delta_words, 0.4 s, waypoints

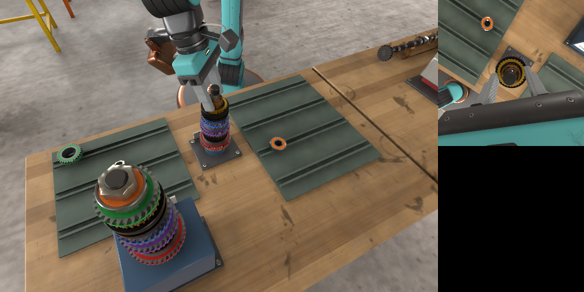R -8 364 390, 30 95 -11, -34 0 -94, 50. Camera 559, 1 82 58, 100 -1 0

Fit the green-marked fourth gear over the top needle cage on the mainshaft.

R left 85 up 14 away 7 cw 1 tipright 1 open 28
